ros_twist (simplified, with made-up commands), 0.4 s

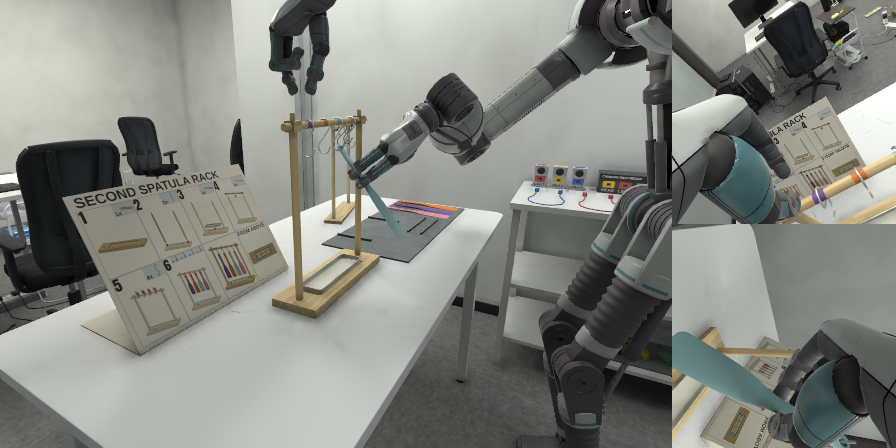R 597 258 257, 73 -16 -66, 21 98 0, 15, tips 22 40 153, 30 76 154, 5 76 154. L 695 375 450, 0 0 -100, -98 19 0, 7, tips 22 -38 153, 24 -77 155, 8 -54 93. Base. Camera 420 1089 420, 27 -91 -30, -96 -28 -1

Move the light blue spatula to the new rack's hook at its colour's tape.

right_twist: {linear: {x: 0.037, y: -0.008, z: -0.034}, angular: {x: -0.11, y: -0.47, z: 0.00}}
right_gripper: {position: 0.000}
right_thumb: {thumb_x: 0.000, thumb_y: 0.000, thumb_z: 0.000}
right_index: {index_x: 0.000, index_y: 0.000, index_z: 0.000}
right_middle: {middle_x: 0.000, middle_y: 0.000, middle_z: 0.000}
left_twist: {linear: {x: 0.000, y: 0.000, z: 0.000}, angular: {x: 0.00, y: 0.00, z: 0.00}}
left_gripper: {position: 0.006}
left_thumb: {thumb_x: 0.000, thumb_y: 0.000, thumb_z: 0.000}
left_index: {index_x: 0.000, index_y: 0.000, index_z: 0.000}
left_middle: {middle_x: 0.000, middle_y: 0.000, middle_z: 0.000}
cmd_vel: {linear: {x: 0.000, y: 0.000}, angular: {z: 0.000}}
